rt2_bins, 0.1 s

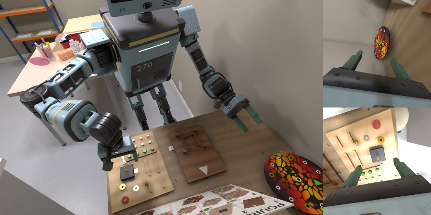R 499 -364 105, -1 0 -100, -28 -96 0, 90. L 664 136 144, 94 -1 -34, -34 0 -94, 82. Base. Camera 873 -361 685, -65 33 -69, 51 85 -8

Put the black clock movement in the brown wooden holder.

0 128 127 121 128 128 128 45 133 130 127 127 131 128 65 128 128 128
